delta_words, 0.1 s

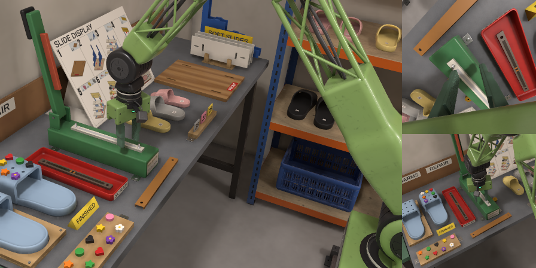R -131 739 1071, 0 100 0, -69 0 -72, 40. Camera 834, 5 54 84, 100 -10 0

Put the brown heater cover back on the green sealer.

R right 29 near 44 cw 19
